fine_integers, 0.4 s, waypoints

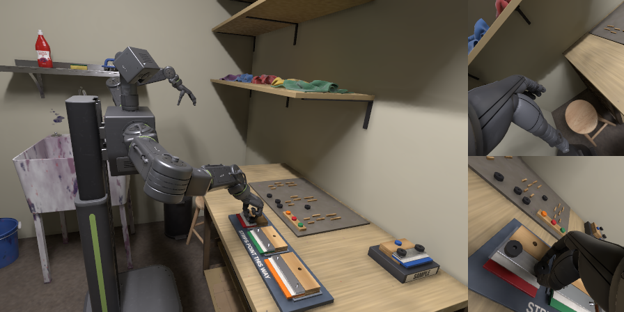R 438 -356 55, 0 0 -100, 99 -16 0, 11, tips 6 22 104, 14 54 106, 6 37 59, -8 34 53, -18 33 47. L 379 449 372, 0 0 -100, -100 0 0, 81, tips 13 10 103, 18 -89 104, 3 -90 105, -11 -90 102, -24 -88 86. Base. Camera 27 -1065 559, 39 87 -31, 92 -40 6
43790,-35626,5530,-23936,-20331,-60,1063,637,2230,10404,1377,5404,10567,568,3701,5873,-785,3388,5305,-1807,3329,4718,37872,44893,37202,22194,-22195,-5,8060,1263,1041,10328,1773,-8908,10424,336,-8958,10524,-1052,-9010,10210,-2364,-8789,8573,0,0,0

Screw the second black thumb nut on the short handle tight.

43710,-35810,5556,-24048,-20224,-198,1712,1336,1790,10419,1287,5866,10592,566,3696,5877,-785,3390,5318,-1794,3329,4721,37827,44804,37253,22208,-22206,6,8060,1263,1041,10328,1773,-8908,10424,336,-8958,10524,-1052,-9010,10210,-2364,-8790,8573,-16,-7,-1
